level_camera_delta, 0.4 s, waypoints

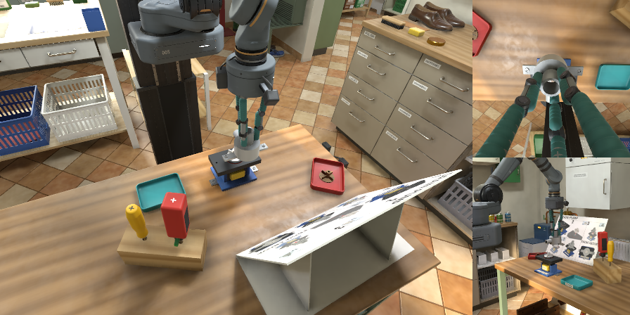R 37 426 514, 1 100 0, -38 0 -93, 31. Base. Camera 637, 1 70 71, 100 -2 0

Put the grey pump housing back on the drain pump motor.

R470523547502499501491
